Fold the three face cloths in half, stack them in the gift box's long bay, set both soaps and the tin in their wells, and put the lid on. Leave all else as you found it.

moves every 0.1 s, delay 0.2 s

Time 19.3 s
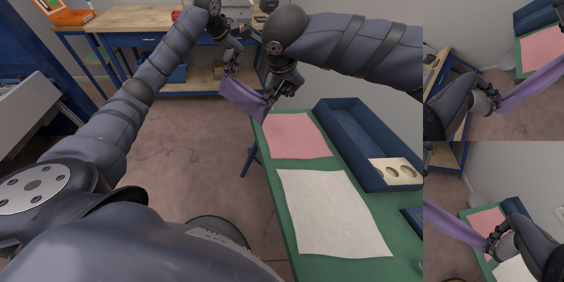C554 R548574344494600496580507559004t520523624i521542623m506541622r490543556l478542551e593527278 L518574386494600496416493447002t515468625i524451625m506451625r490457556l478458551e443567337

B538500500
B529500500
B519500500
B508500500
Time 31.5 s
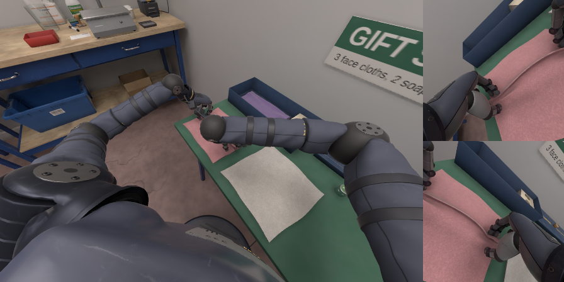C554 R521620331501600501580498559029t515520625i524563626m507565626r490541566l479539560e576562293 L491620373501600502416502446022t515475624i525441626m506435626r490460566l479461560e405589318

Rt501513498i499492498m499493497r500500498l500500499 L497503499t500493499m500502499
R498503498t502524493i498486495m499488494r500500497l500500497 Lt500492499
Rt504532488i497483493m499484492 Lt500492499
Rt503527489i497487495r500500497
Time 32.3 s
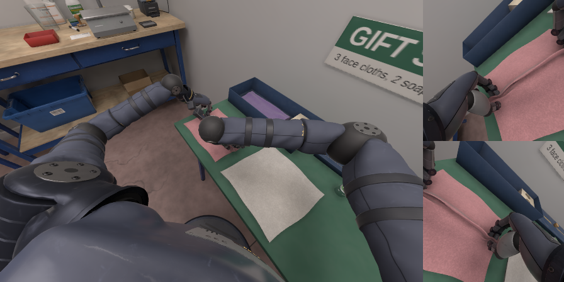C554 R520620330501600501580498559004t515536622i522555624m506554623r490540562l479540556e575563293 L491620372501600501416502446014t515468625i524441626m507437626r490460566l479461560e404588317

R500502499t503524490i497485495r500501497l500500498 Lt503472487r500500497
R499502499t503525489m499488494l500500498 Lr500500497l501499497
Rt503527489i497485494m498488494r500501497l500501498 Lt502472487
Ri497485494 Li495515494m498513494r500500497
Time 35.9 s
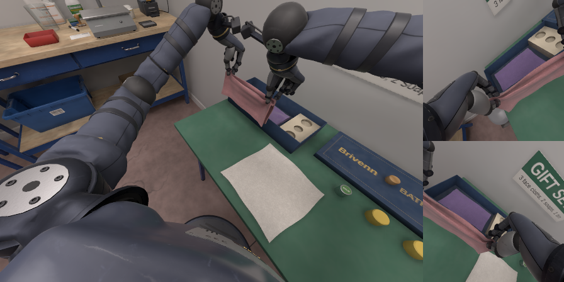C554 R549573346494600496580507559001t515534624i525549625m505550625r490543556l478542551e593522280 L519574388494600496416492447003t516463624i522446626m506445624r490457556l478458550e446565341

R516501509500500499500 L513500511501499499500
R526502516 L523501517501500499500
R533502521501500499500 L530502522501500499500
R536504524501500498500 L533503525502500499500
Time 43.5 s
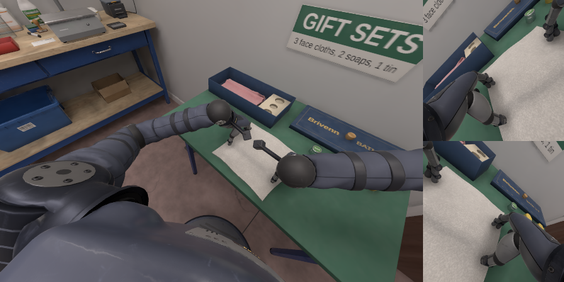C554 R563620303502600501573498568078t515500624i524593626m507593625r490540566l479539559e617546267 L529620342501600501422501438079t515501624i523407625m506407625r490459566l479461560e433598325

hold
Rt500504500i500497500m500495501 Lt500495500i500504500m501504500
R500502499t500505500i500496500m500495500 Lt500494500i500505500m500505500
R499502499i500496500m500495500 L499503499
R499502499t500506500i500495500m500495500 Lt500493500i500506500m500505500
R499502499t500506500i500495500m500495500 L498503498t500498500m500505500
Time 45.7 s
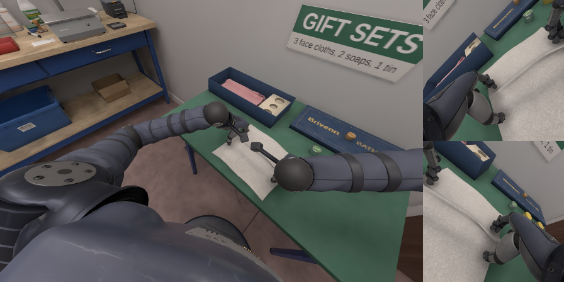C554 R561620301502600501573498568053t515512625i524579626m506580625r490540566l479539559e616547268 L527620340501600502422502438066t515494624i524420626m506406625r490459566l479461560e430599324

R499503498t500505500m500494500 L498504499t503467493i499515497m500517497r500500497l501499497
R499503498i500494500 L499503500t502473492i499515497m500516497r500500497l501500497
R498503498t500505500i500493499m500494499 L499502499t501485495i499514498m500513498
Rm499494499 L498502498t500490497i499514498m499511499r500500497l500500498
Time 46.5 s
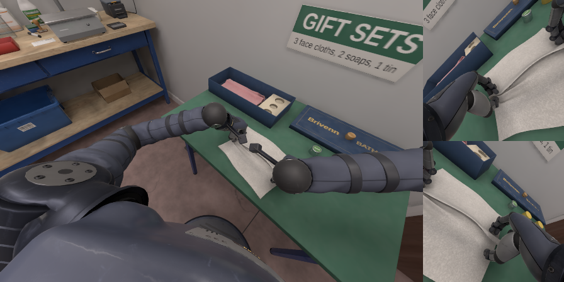C554 R560620300502600501574498568040t514516624i524571625m506572625r490540566l479539559e615547269 L526620339501600502422502438006t517458620i523439624m506434622r490460559l479461554e429599324

R498503498t500506500i500495500m500495500 L497504498t501484493i498518494m500508498r499499498
R498503498t500506500i500494500m500494500 L497504498t501483493i497518494m500508498l500499499
R498503498t500506500i500493500m500494500 L497504498t501482492i496519494
R498503498t500507499i500493499m500494499 L497504498t501481491m499509497r500498499l500499499
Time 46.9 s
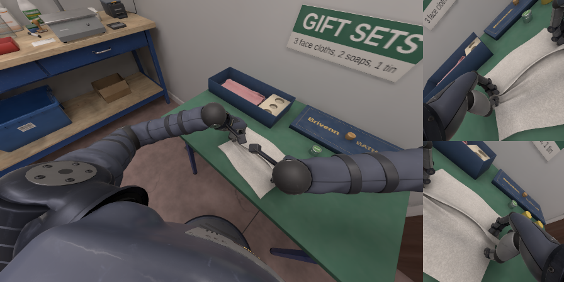C554 R559620300502600501574498568034t515519625i524568626m507568626r490540566l479539559e615547269 L525620339502600502422502438003t517458620i524441625m506438622r490459557l479460552e428599324

R498503497t500507499i499492499m499493499 L496505498t501480491i496520493
Rt500507499i499492499m499498499 L496505498i496521492m499509497
Rt500506500 L496505498t501480491
Rt500506500i500494500 Li494521491m500509496
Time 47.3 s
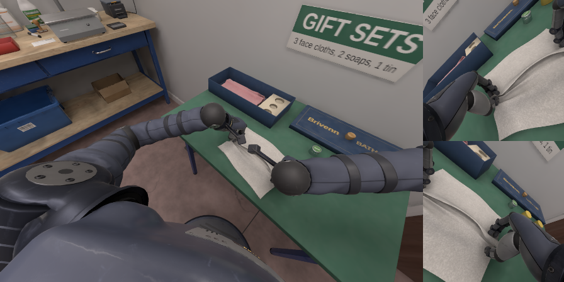C554 R559620299502600501573498568026t515522625i524562626m507564626r490540566l479539559e614547270 L525620338502600502422503438001t517456621i524441627m506440623r490457556l478459551e428599323

Rt500501500i500493499 Lt501480490i495522491
Lt502480490i498523491
Rt501515497i498491497m500494498r500500499l500500499
R499503499t502527492i497487495m500489496r500500497l501500497
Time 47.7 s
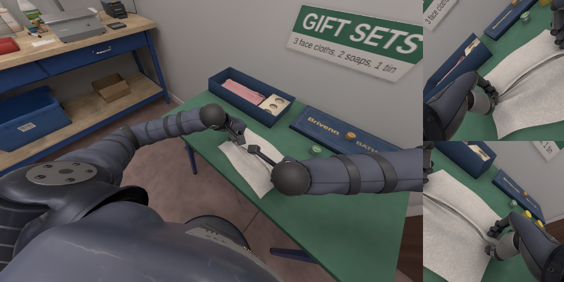C554 R558620299502600501573498568022t515524625i525558627m506564625r490540566l479539559e614547270 L525620338502600501421503438000t515456621i517441627m505441622r490457556l478459551e428599324

Rt503535487i496483492m499486493
R499503498t502529488m499488495r500500497 L495506502
Ri495484493r500500497l501500497
L495506502m501509497
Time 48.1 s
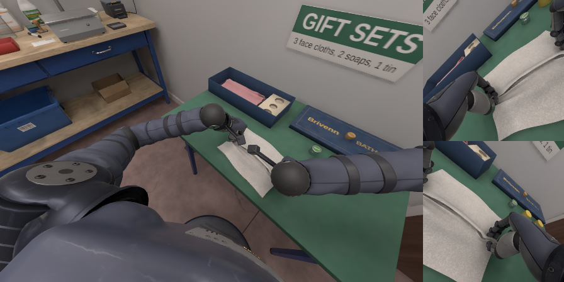C554 R558620299502600501574498568005t517535623i525554625m506556622r490540563l479539557e614547270 L525620337502600501421503438000t515456621i517442627m505442622r490457556l478459551e428599323

Rt502525489m500491496r500500497 Lt503479490
Ri496482493m500490496r499500497l500500498
Rt503525489i496481493
R500500499t502526489r500501498l500501498 L495504502i501523491m500509496
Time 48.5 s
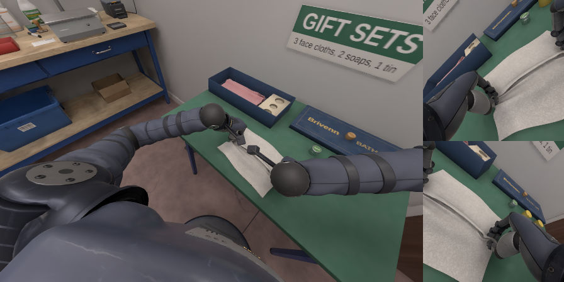C554 R558620299501600501573498568004t516536622i523555626m505555622r491540560l480539554e614548270 L525620337502600501421503438000t516456621i518442627m506442623r490457556l478459551e428599323

R499495500t501527488m499489495 L496498502
R499490501t501528488i492483493r500501499l500501499 L497493501499499502500t502478489
R501486501499500501500t501529488r499501499l500501499 L499489500i493516493m499510496
R501487500m500490495 L501488500499500501500t502480490i494509496
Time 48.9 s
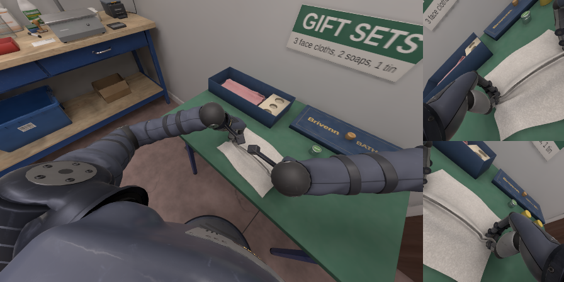C554 R558619298502600501574498568003t518535623i528552626m506554623r490541558l479540552e614547270 L524619338501600501422502438000t518455621i526449626m506442623r490457556l478459551e428598323

Rt503530487i494480491m500490495r500501499l500501499
R500498500t503530487m500489495r500501499 L500498501500500501500i494511495m500511495
Lt505480490i499516493
Rr500501499
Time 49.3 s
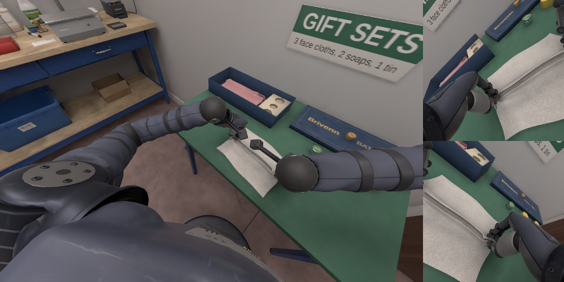C554 R558615299501600500574500568003t516535624i523554627m505552623r490542557l478541551e615544269 L524615338500600500422500438000t515453621i523452625m505441623r490457556l478459551e430597325

Rt502531486 L500500499t506479489m501513494
hold
hold
hold
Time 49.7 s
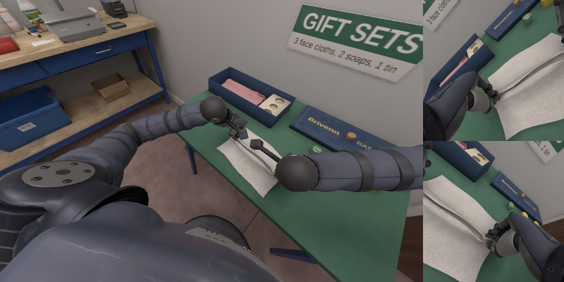C554 R558615299501600500574500568002t517535624i526551626m503552623r490543556l478541551e615544268 L524615338499600500422500437000t513453621i522455624m505440624r490457556l478459551e430596325

hold
Lt504484492i498508496m499510495r500501501l500500501
Lt502504501i502490502m500498499r500502503l501501503
Lt502526504i502471503m500483501r500501505l501502507
Lt502534504i501468502m500478501r500502506l500501505
Lt501534503m500480501r500501504l500501503
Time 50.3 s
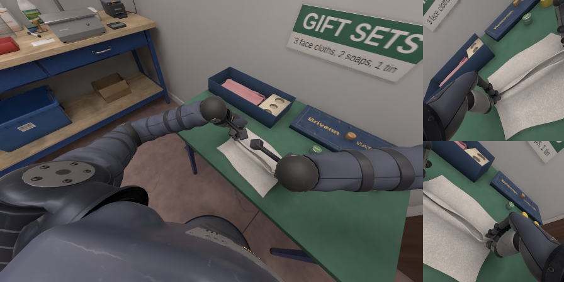C554 R558615299501600500574500568002t517535624i526551626m503552623r490543556l478541551e615544268 L524615338499600500422500437000t514453621i524454624m506439624r490458557l478459552e430597325

Lt500518500i499485499m500491500r500500502l500500502
Lt500506500i499489499r500500502
Li498491499m500501500r500500502
Lr500500502l501500501
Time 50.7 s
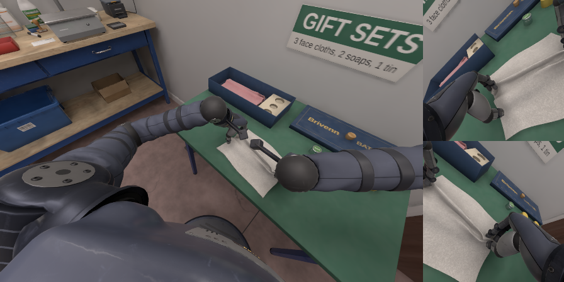C554 R558615299501600500574500568002t517535624i526551626m503552623r490543556l478541551e615544268 L524615338499600500422500438053t515488625i525423626m506417625r490459562l478461557e430597325

Li499495499r500500502
L501500501t500500499m501503499l500500501
L503501503r500501501
L504501504501500499500i499497500m501504499
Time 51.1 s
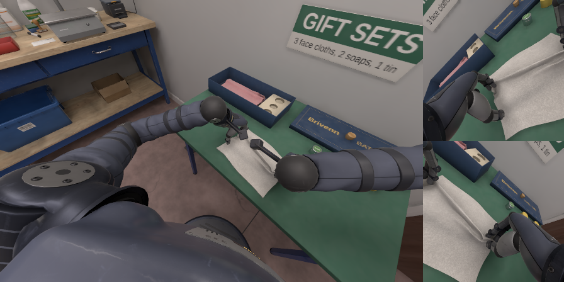C554 R558615299501600500574500568002t517535624i526551626m503552623r490543556l478541551e615544268 L524615338499600500422500438058t515489625i524417625m506416626r490459565l479460559e430597325

L504501504i499498500
Lm501503500
Ri492482492 L501501501i498499500m501503500
L500501501i498499501
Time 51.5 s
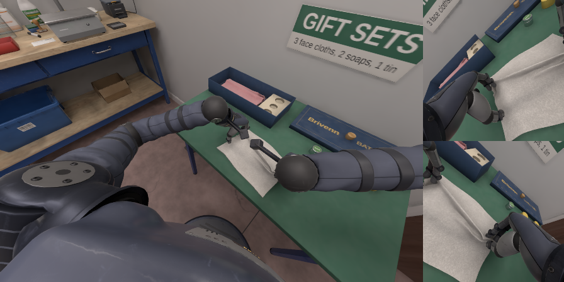C554 R558615299501600500574500568002t517535624i526551626m503552623r490543556l478541551e615544268 L525616339500600501422501438057t515489624i524416625m506417625r490460566l478460559e431597325

Rt502532486m502489494 Li498499501
L499502501i498499501
Rm501488494 L499503500m501502500
Rt502533485 L500505500i498499500m501501500
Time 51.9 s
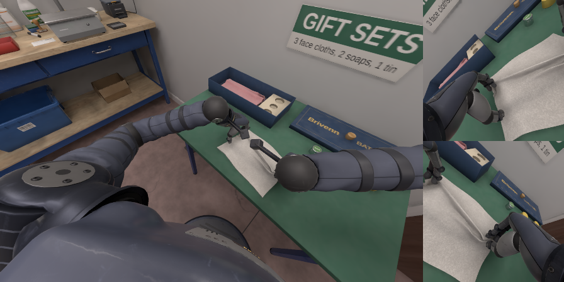C554 R558615299501600500574500568002t517534624i526551626m504552623r490543556l478541551e615544268 L526616339500600501422501438056t515489624i524417625m506418625r490460566l478460559e431597325

L500508500
Rt501534485 L500511500
L499511500
L499510500
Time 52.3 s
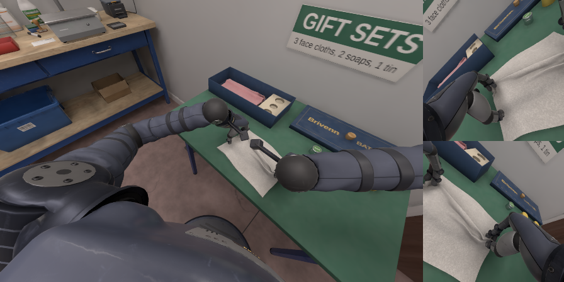C554 R558615299501600500574500568002t518534624i526551626m509551624r490543556l478541551e615544269 L526618339501600501422501438056t515489624i524417626m506419625r490460566l478460559e430598325

Rm497488494 Lm501500501
hold
hold
Rm496487493 L499503500m501499501
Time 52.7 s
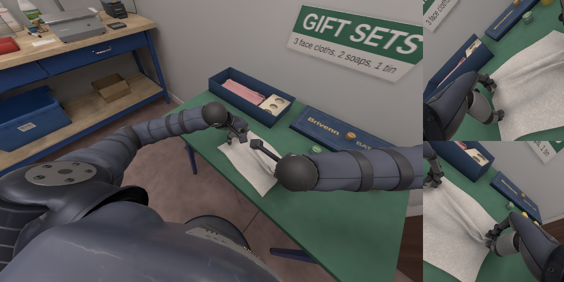C554 R558615299501600500574500568001t518535625i527551626m509551624r490543556l478541551e615544269 L526619340502600502422503438055t515489624i524418625m506419625r490460566l478460559e430599324

L499497500
L500492501
L500488501e504492507
L500486500
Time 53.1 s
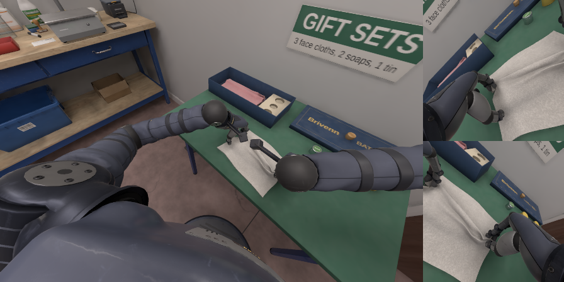C554 R558615299501600500574500568001t518535625i526551626m509551624r490543556l478541551e615544269 L526618339501600502422502438056t515489624i524417626m506418626r490460566l478460559e430598324

L500487500
L500492500m501500499
Li497500499
hold
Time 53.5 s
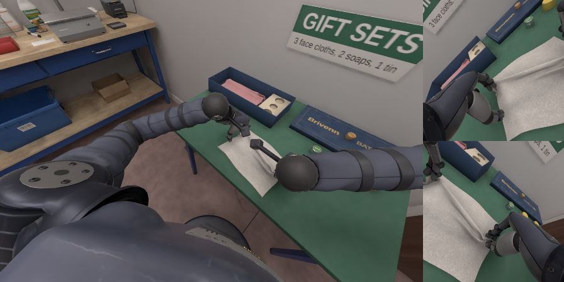C554 R558615299501600500574500568001t518535625i526551626m508551624r490543556l478541551e615544269 L526613339500600501422501438056t515489624i524417626m506418626r490460566l478460559e431595327

hold
L500500500501499499500
L500504500504499495500
L498508499507500491500i498500500
L497511499509500490500
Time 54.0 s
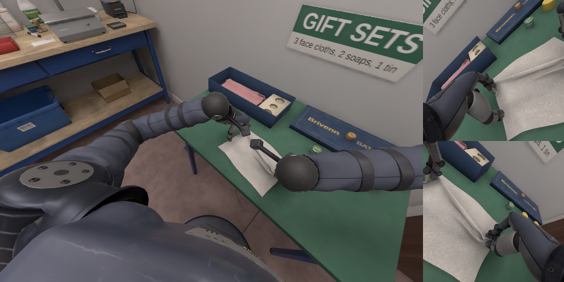C554 R558615299501600500574500568001t518535625i526551626m508551624r490543556l478541551e615544268 L526613339500600501422501438056t515489624i523418625m506418625r490460566l478460559e431595327

L498512499508500491500
L499512499i498499501
L500510500
L500506500
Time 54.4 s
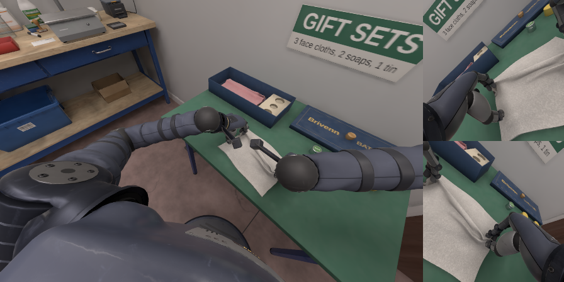C554 R558615299501600500574500568001t518535625i526551626m508551624r490543556l478541551e615544268 L526617339514598513423519439056t515489624i523418625m506418625r490460566l478460559e423600321

L500504500500499500500i499500500
Lt500500501
hold
Lt501504501i498495500m501496500
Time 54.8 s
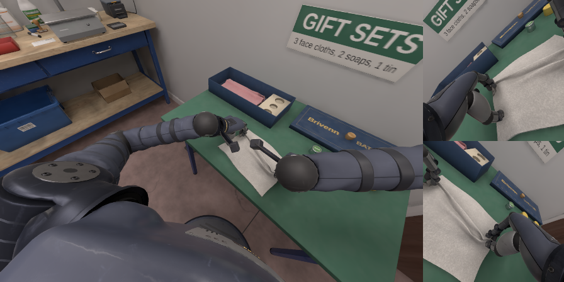C554 R558615299501600500574500568001t518535625i526551626m508551624r490543556l478541551e615544269 L526619339515598514423521439057t515489624i523417626m506417625r490460566l478460559e422601319

L499504500t501515500i498485499m501486500
Lt501525498i497474497m501475499
L498504500t502532494i497476496m501472497
Lt502533492i497481495m501479497
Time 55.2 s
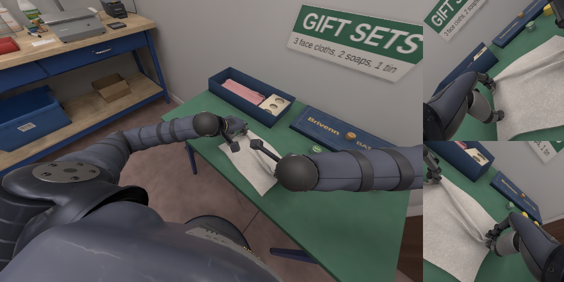C554 R558615299501600500574500568001t518535625i526551626m508551624r490543556l478541551e615544269 L526618339515598514423521439066t515490625i524410626m506408626r490460566l478460559e422601319

L496506497t502529491i501497499m499496500
L496505496i502503502m499506502
Lt503518493i503505502m499509502
L497504497t503511495m500506501
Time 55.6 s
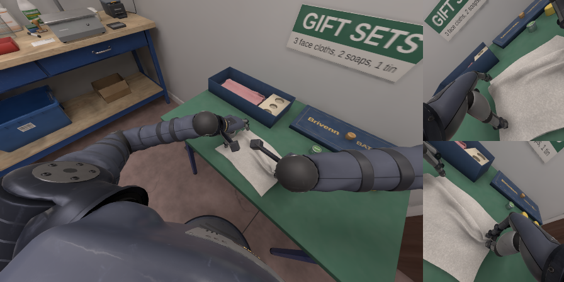C554 R558615298501600500574500568001t518535625i526551626m508551624r490543556l478541551e615544268 L525618340515598514424521439096t515508623i521389622m507384623r490460566l478460559e422600319

L498503497t503505497
L498502497t501501499i500498499
R500500500 Lt501499501
L498501498t500498501
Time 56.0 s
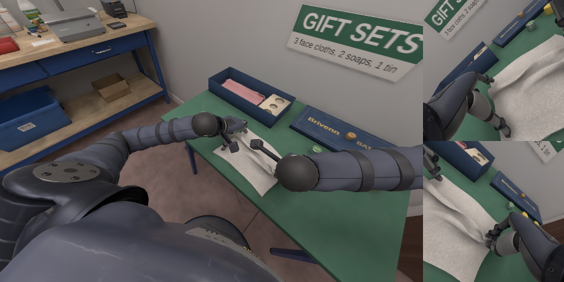C554 R558615299501600500574500568001t518535625i526551626m508551624r490543556l478541551e615544268 L525618339515598514424520439096t518520619i524398625m506393625r490460566l478460559e421600319

Lt499498501
L498502498t499497501
Lt498496502
L499501499t498496502
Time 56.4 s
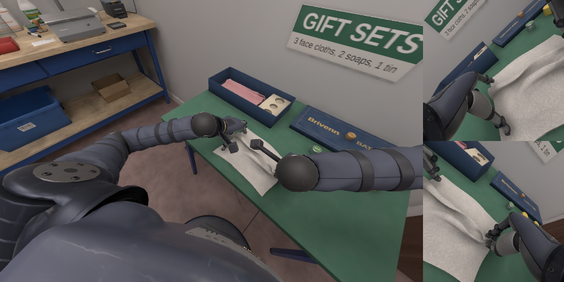C554 R558615299501600500574500568001t518535625i526551626m508551624r490543556l478541551e615544268 L524618338515598514424520439096t517518620i523398626m506394625r490460566l478460559e421600319

Lt498496502
Lt499495501
L500502500
Lt499494501
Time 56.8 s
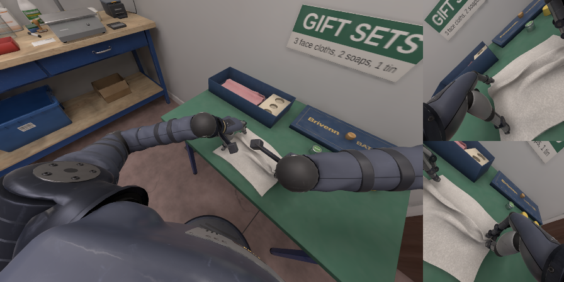C554 R558615299501600500574500568001t518535625i526551626m508551624r490543556l478541551e615544269 L524618338515598513424520439096t517516622i523398626m506394625r490460566l478460559e421600319

L500502500500500500500t499494502
L502501502497500504500t498496501
L505500504493500509500t498498500
L507500506490501512500t498501499
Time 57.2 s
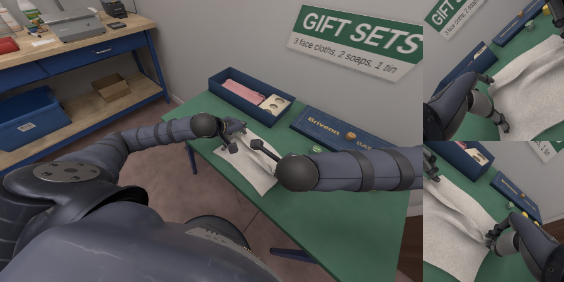C554 R558615299501600500574500568001t518535625i526551626m508551624r490543556l478541551e615544269 L524618338514598513424519438096t517514621i523398626m506394625r490460566l478460559e421600319

L507499505489501513500t499502500
L506500505489500512500t500501501
L507503505491500510500
L509503507495500506500t500500501
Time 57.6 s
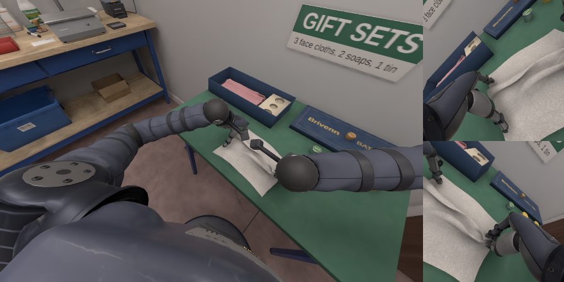C554 R558615298501600500574500568001t518535625i526551626m508551624r490543556l478541551e615544268 L526618339496600498422496438096t515513622i523398626m506394625r490460566l478460559e431597325

L510503508t500499501i501495498
L512504510i501493498m500494500
L513503511i501492497m500490499
L511501510500500500500i501491497m500488499
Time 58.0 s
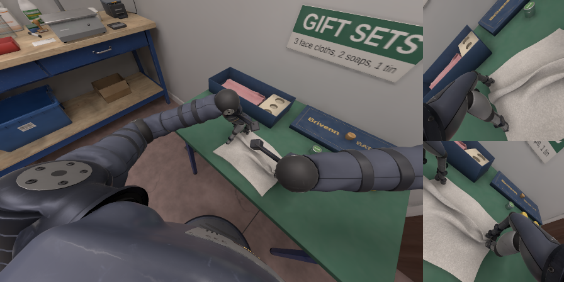C554 R559615299501600500574500568001t518535625i526551626m508551624r490543556l478541551e615544269 L529618343489599492423487438096t515512623i523400626m506402626r490460566l478460559e439595329

L509498508501500499500i501492497m500487499
L505492505502500498500m500489499
L501488501502500497500i499500500
L499491499i499503501m500502500
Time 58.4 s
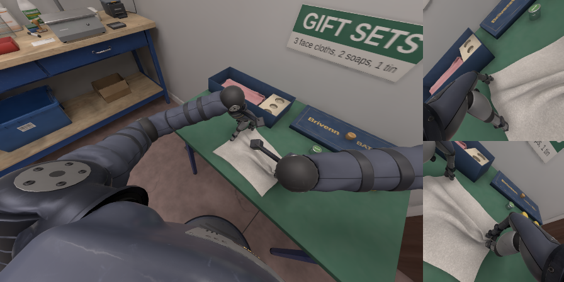C554 R558615299501600500574500568001t518535625i526551626m508551624r490543556l478541551e615544268 L533618346490599493423488438096t515512623i524391623m507391625r490460566l478460559e443595329

L499497500501500499500i500504502m500505501
Li500502501m500506501
hold
L500500499t500496501i500504501m500506500
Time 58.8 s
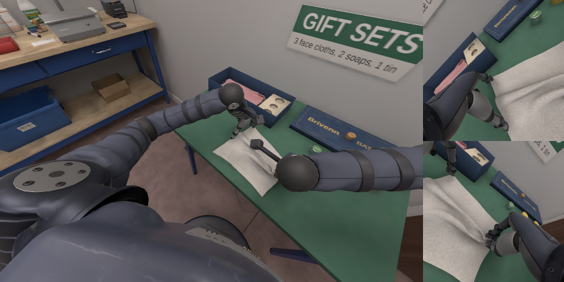C554 R558615299501600500574500568001t518535625i526551626m508551624r490543556l478541551e615544268 L533615346493600495422491438096t515512623i524393624m507391625r490460566l478460559e443594330

L499500497500501499500t500489501i500512501m500512499
L497500496501502499500i500512501m500511500
L496500496501502498500t500487500i500512500m500512500
L496500496501502498500t500497500i500499500m500501500e491499499
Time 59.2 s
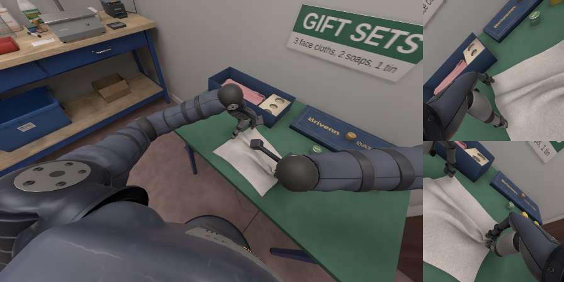C554 R558615299501600500574500568001t518535625i526551626m508551624r490543556l478541551e615544268 L533615345494600495421492439088t515505624i524403626m506401625r490460566l478460559e442594330

L496500496501502499500t500490501i500504500m500506500r500500499l501500499
L496501496502502499500t500495500m500503500r500500501l501501500
L496501495502502498500i500504500m500505500
L496500495501503498500i500504500m500504500r500500501
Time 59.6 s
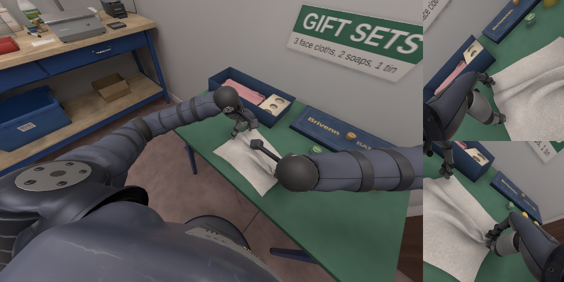C554 R558615299501600500574500568001t518535625i526551626m508551624r490543556l478541551e615544268 L531615344496600497420495441072t515495625i524408626m506408625r490460565l479460559e439594329

L496500496501503498500t500491500i500505500m500506500r500499499l500500499
L497500496501502499500t500501500i500502500m500502500r500500499l500499500
L496501496501502499500t500502500
L496502496501502498500l500500501
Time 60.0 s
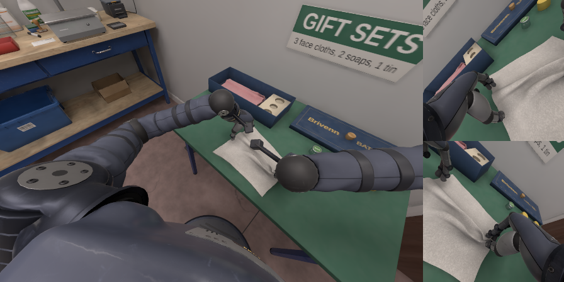C554 R558615299501600500574500568001t518535625i526551626m508551624r490543556l478541551e615544268 L530615342498600499417498444059t515489625i524414626m506415625r490460566l479461559e435595328

L497504497
L498506497
L499509498
L499510500
